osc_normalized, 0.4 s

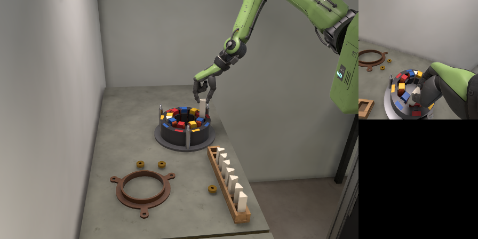R 479 -290 158, 2 24 -97, 99 -13 -1, 6, tips 15 32 123, 15 62 125, 7 45 62, -11 43 56. Base. Camera 578 831 725, -1 -86 -50, -100 0 2

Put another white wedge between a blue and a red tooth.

[0.003, -0.003, -0.052, 0.000, 0.000, 0.000, 1.00, 0.000, 0.000, 0.000, 0.000, 0.000, 0.000, 0.000, 0.000, 0.000, 0.000, 0.000, 0.000, 0.000, 0.000, 0.000]
